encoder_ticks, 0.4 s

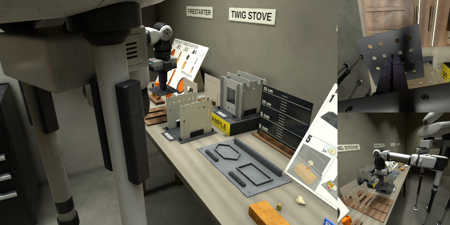R joints -81 95 80 99 88 99 -94, 683 280 167, 2 7 -100, 97 -26 0, 2. Torso joints 656. Base. Camera -136 -484 520, 68 62 -39, 65 -75 -4
1129,3127,2964,3177,3050,3173,982,2,656,0,0,2048

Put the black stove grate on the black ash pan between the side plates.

1154,3230,2963,3296,3029,3158,867,0,655,0,0,2048
